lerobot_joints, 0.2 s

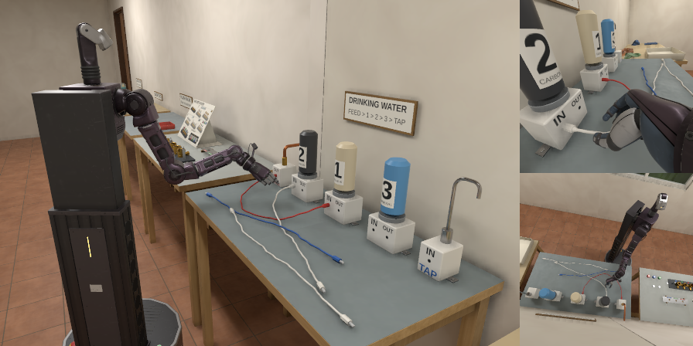R joints 3 16 77 94 -27 -62 92, 129 -688 92, 35 -62 -70, -87 -50 0, 13, tips 13 21 105, 12 58 106, 6 36 62, -8 34 55, -18 32 49. Torso joints 773. Base. Camera -1390 -686 636, 95 4 -32, 4 -100 -1
{"j1.pos": 2.5, "j2.pos": 16.1, "j3.pos": 76.5, "j4.pos": 94.2, "j5.pos": -27.1, "j6.pos": -61.7, "j7.pos": 91.7, "grip.pos": 16, "thumb_x.pos": 12.6, "thumb_y.pos": 21.3, "thumb_z.pos": 104.6, "index_x.pos": 12.3, "index_y.pos": 58.0, "index_z.pos": 105.5, "middle_x.pos": 5.6, "middle_y.pos": 36.1, "middle_z.pos": 62.1, "ring_x.pos": -8.1, "ring_y.pos": 33.7, "ring_z.pos": 55.2, "little_x.pos": -18.0, "little_y.pos": 32.5, "little_z.pos": 49.5, "t1.pos": 772.5, "forward.pos": 0.0, "left.pos": 0.0, "turn_left.pos": 0.0}

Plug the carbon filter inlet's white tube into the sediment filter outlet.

{"j1.pos": 1.4, "j2.pos": 13.7, "j3.pos": 77.3, "j4.pos": 98.4, "j5.pos": -26.0, "j6.pos": -63.1, "j7.pos": 90.3, "grip.pos": 16, "thumb_x.pos": 12.5, "thumb_y.pos": 21.1, "thumb_z.pos": 104.6, "index_x.pos": 12.2, "index_y.pos": 56.9, "index_z.pos": 105.6, "middle_x.pos": 5.6, "middle_y.pos": 36.2, "middle_z.pos": 62.3, "ring_x.pos": -8.1, "ring_y.pos": 33.7, "ring_z.pos": 54.9, "little_x.pos": -17.6, "little_y.pos": 32.5, "little_z.pos": 48.9, "t1.pos": 772.5, "forward.pos": 0.1, "left.pos": -0.1, "turn_left.pos": 0.0}
